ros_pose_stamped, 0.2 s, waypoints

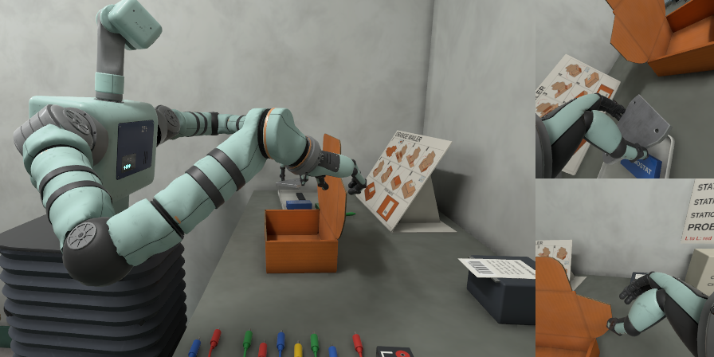R 592 -182 216, 11 73 -68, 99 -12 3, 35, tips 13 15 104, 17 63 105, 3 63 105. L 482 314 117, 0 0 -100, -91 40 0, 60, tips 14 -4 105, 18 -79 107, 3 -75 105. Base. Camera 537 -852 368, -12 97 -20, 99 12 0
right_pose: {position: {x: 0.5918, y: -0.1821, z: 0.2156}, orientation: {x: -0.681, y: -0.612, z: -0.309, w: 0.255}}
right_gripper: {position: 0.0354}
right_thumb: {thumb_x: 0.0129, thumb_y: 0.0150, thumb_z: 0.1042}
right_index: {index_x: 0.0173, index_y: 0.0628, index_z: 0.1052}
right_middle: {middle_x: 0.0035, middle_y: 0.0632, middle_z: 0.1049}
left_pose: {position: {x: 0.4820, y: 0.3142, z: 0.1173}, orientation: {x: -0.546, y: 0.838, z: -0.001, w: 0.002}}
left_gripper: {position: 0.0600}
left_thumb: {thumb_x: 0.0140, thumb_y: -0.0041, thumb_z: 0.1053}
left_index: {index_x: 0.0177, index_y: -0.0786, index_z: 0.1069}
left_middle: {middle_x: 0.0033, middle_y: -0.0748, middle_z: 0.1050}
base: {forward: 0.0000, left: 0.0000, turn_left: 0.000}

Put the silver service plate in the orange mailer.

right_pose: {position: {x: 0.5915, y: -0.1821, z: 0.2158}, orientation: {x: -0.681, y: -0.613, z: -0.309, w: 0.255}}
right_gripper: {position: 0.0359}
right_thumb: {thumb_x: 0.0131, thumb_y: 0.0148, thumb_z: 0.1042}
right_index: {index_x: 0.0173, index_y: 0.0627, index_z: 0.1053}
left_pose: {position: {x: 0.4783, y: 0.2632, z: 0.1197}, orientation: {x: -0.482, y: 0.876, z: -0.001, w: 0.001}}
left_gripper: {position: 0.0452}
left_thumb: {thumb_x: 0.0163, thumb_y: -0.0359, thumb_z: 0.1003}
left_index: {index_x: 0.0173, index_y: -0.0560, index_z: 0.1068}
left_middle: {middle_x: 0.0034, middle_y: -0.0654, middle_z: 0.1041}
base: {forward: 0.0001, left: 0.0000, turn_left: 0.000}
